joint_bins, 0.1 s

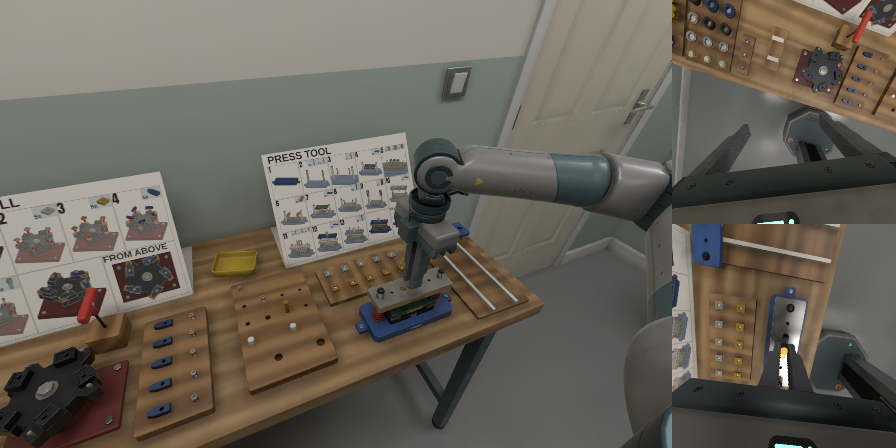R joints 87 67 -86 124 -91 92 -32, 480 -357 938, 0 0 -100, -100 2 0, 12. L joints 113 76 -81 128 -65 110 -99, 391 401 1125, 0 0 -100, 41 -91 0, 128. Torso joints 682. Base. Camera 134 -34 1421, 73 -31 -61, -39 -92 0

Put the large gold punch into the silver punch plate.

127 128 128 128 127 127 128 1 128 128 128 128 128 128 128 255 128 128 128 128
